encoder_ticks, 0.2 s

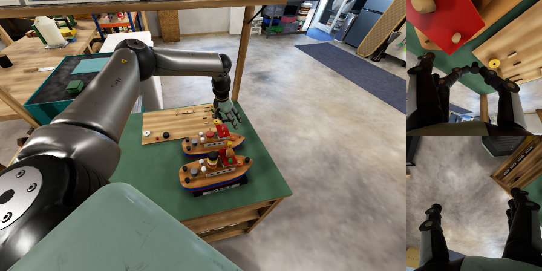R joints 1 131 10 126 -70 38 46, 379 -396 1179, 0 1 -100, 0 100 1, 126, tips 0 -75 145, 23 74 147, 0 74 147, -23 74 147. L joints 99 35 -115 72 -61 7 39, 690 284 956, 21 -4 -98, 0 100 -5, 15, tips 0 19 145, 23 -78 145, 0 -14 147, -23 -79 145. Torso joints 785. Base. Head 33 48. Camera 121 42 1510, 56 36 -75, 54 -84 0
2060,3533,2157,3481,1251,2478,2572,126,0,-75,145,23,74,147,0,74,147,-23,74,147,3172,2447,737,2864,1351,2131,2494,15,0,19,145,23,-78,145,0,-14,147,-23,-79,145,785,0,0,2048,2421,2596

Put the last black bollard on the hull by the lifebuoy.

2060,3533,2157,3482,1252,2477,2573,126,0,-75,145,23,74,147,0,74,147,-23,74,147,3172,2409,749,2903,1348,2117,2515,1,0,12,143,23,-78,145,0,-5,143,-23,-79,145,785,0,0,2048,2421,2596
